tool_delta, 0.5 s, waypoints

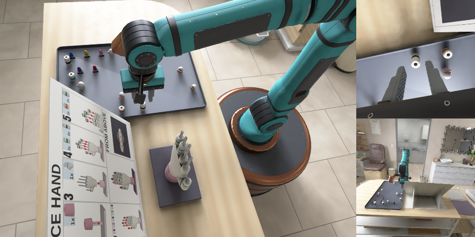R -30 623 395, 0 100 1, -97 0 -23, 35. Camera 692, 11 88 47, 99 -12 0

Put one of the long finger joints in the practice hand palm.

R500500534500501500500
